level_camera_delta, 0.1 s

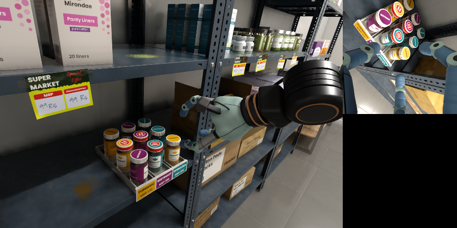R 65 220 415, -60 59 55, 37 -40 84, 68, tips 0 -42 146, 36 21 146, -36 21 146. Base. Camera 1295, 3 40 91, 100 -8 0

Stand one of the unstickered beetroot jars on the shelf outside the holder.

R500519500500500500501t500500500i500500500m500500500 B500500500
